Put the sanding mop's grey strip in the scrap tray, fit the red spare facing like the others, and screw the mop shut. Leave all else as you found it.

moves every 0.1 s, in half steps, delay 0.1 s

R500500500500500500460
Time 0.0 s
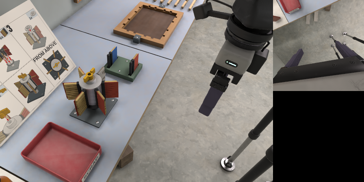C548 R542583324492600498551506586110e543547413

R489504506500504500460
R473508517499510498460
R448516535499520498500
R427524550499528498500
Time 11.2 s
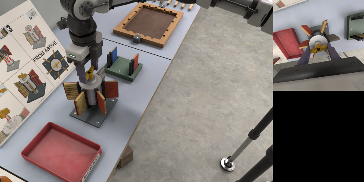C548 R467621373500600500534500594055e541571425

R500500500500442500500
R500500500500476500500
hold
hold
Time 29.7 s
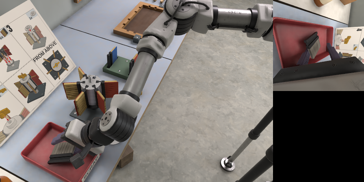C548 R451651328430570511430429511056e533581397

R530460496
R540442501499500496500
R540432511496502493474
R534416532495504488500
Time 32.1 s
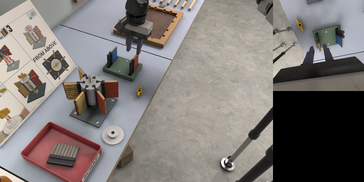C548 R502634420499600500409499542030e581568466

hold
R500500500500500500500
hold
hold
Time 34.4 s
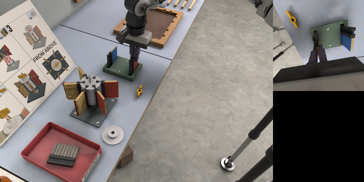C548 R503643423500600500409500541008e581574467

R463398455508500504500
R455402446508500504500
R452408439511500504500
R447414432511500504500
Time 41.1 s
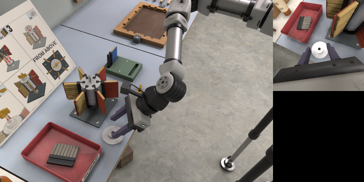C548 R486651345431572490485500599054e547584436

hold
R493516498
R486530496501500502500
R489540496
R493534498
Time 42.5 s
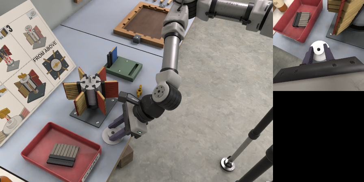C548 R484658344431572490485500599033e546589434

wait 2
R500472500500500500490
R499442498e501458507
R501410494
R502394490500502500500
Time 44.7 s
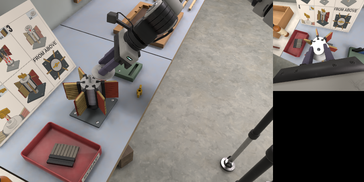C548 R476614374431572494491500600033e565564454

R442512493
R456516494501500502500
R476514499
R492510499
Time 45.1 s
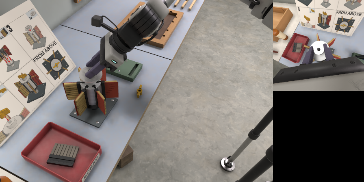C548 R466617373431572494491500600033e560567450

R498508501
R502508499
hold
hold
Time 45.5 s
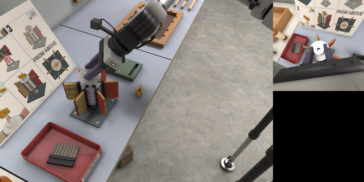C548 R466619373430572494491500600033e559568450

R500500500
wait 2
R500512500
R500524500e498508501
R500530500e497512500
R500526500e498512501
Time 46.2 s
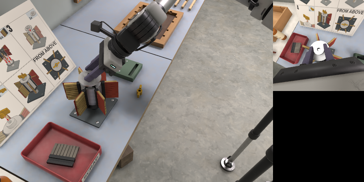C548 R466621373430572494491500600033e559569450

R500518500e499506498
hold
hold
hold
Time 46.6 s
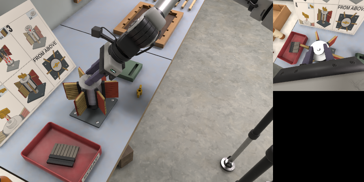C548 R465624373430571494491500600033e558570450

R501502502500500500519
hold
hold
hold
hold
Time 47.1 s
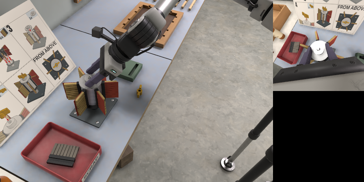C548 R466625373430571494491500600052e559571450

hold
R502496499
R507476499
R517458504500500497520
R540466517498504488500
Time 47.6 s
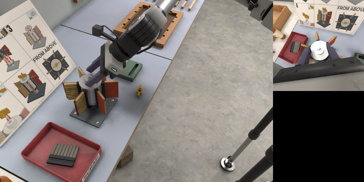C548 R466622373430571494491500600052e559570450

R563490529496506477500
R584512542494510468500
R599524551494512461500
R606540553494514455500
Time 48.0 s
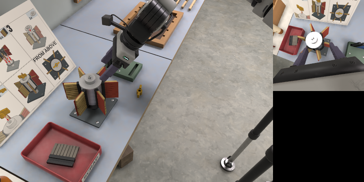C548 R480620379442582495497503600072e565565454

R603554550497516453500
R593576543498518450500
R578592534498518450500
R560604526500518453500
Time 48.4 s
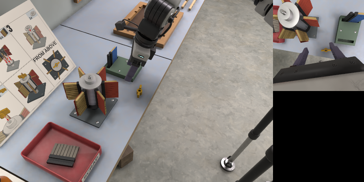C548 R499632389471596498509505599072e573566460

R544604518501516457500
R530586511502512467500
R519562507502508477500
R511532504501504489500
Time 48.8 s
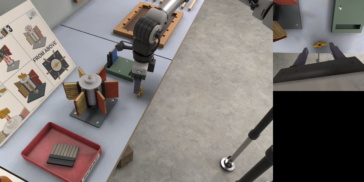C548 R507651392496600500520501598072e569574459

hold
hold
hold
R500516500
R500530500500498500500
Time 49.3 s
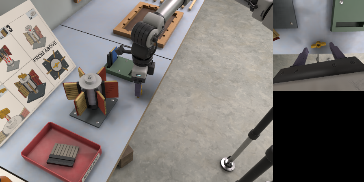C548 R508654392500600500521500598072e568576458

R500538500
R500532500
R502522499
hold
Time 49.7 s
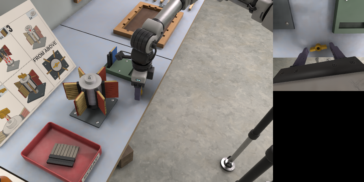C548 R508661392500600500520500598072e567580458

hold
R500500500500500500476
hold
hold
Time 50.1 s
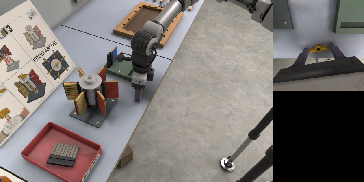C548 R509661392500600500520500598072e567580458

hold
hold
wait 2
R500498500500500500490
hold
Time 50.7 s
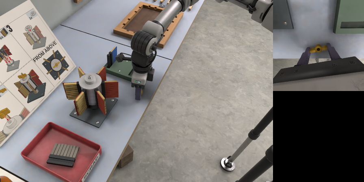C548 R509661392500600500520500598055e567580458

hold
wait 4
R497472500500492500500
R493442498500478500500
R484420493500452500500
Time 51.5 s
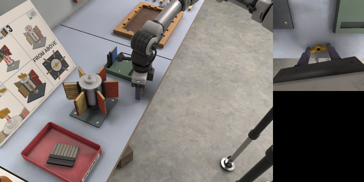C548 R508658392500600500517500599055e567577458

R477418491502428499500
R471416490502412499500
R471416490500410500500
R471416490500410500500
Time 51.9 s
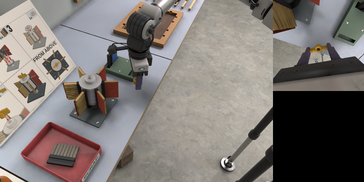C548 R504643391500600500474500597055e565571456

R470420489500410500500
R464426485499410498500
R460432486499410498500
R455442483500408500500
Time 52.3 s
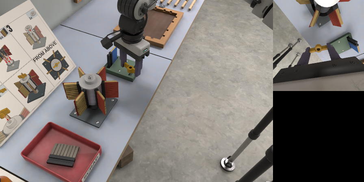C548 R498627388500600500422500563055e562565452

R448452481500408500500
R440464477500410500500
R433474475500410500500
R427486472501410502500
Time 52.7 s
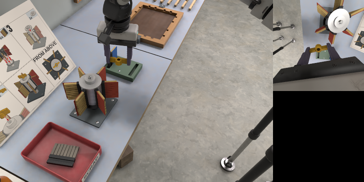C548 R488616385501600500400501504055e555564445

R422494471501410502500
R422502471500410500500
R426508473500412500500
R441516479500422503500
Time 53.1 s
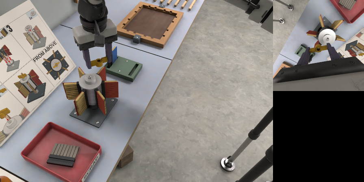C548 R473614379501600500417501445055e545566431

R459518485500438503500
R478514492501464502500
R492504496500486500500
hold
